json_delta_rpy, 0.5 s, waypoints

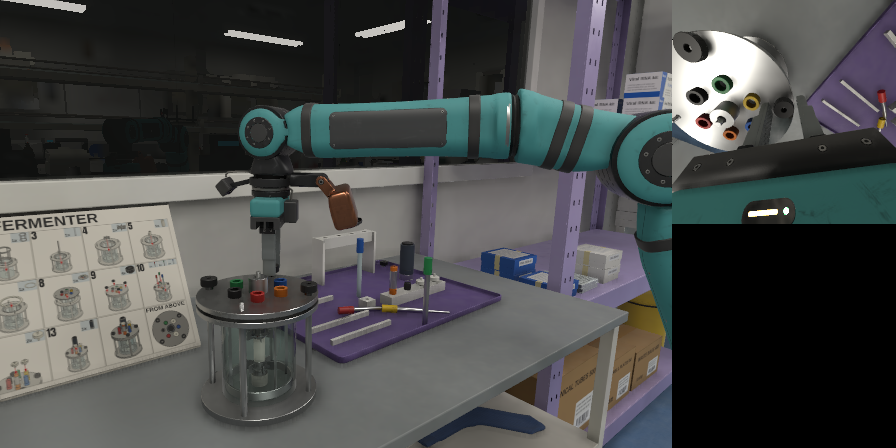R 682 452 994, 0 0 -100, 76 -65 0, 34. Base. Camera 18 842 1212, 77 -61 -19, -62 -78 2

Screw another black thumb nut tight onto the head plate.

{"arm": {"position": {"x": 0.1, "y": 1.0, "z": -1.2}, "rotation": {"roll": 0.1, "pitch": 0.2, "yaw": 58.8}}, "base": {"forward": 0.0, "left": -0.1, "turn_left": 0.0}}
